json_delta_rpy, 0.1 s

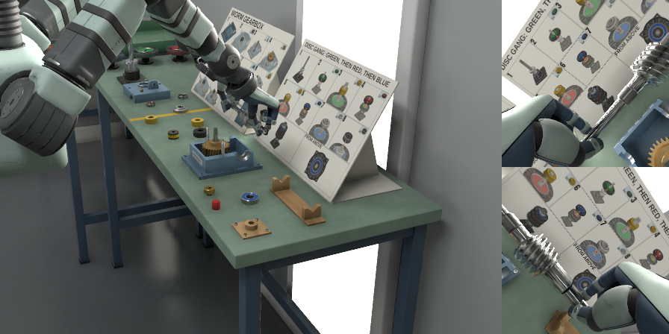R 573 -21 137, -1 -1 -100, 100 0 -1, 0, tips 13 33 104, 14 48 105, 6 38 53, -9 37 47. L 574 165 139, 0 -1 -100, -100 2 0, 0, tips 14 -32 104, 14 -46 105, 5 -38 52, -8 -36 47. Base. Camera -38 -1299 695, 38 83 -42, 91 -41 1

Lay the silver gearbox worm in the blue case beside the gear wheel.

{"right": {"position": {"x": -1.9, "y": 17.4, "z": -2.2}}, "left": {"position": {"x": -2.1, "y": 17.4, "z": -2.5}}}
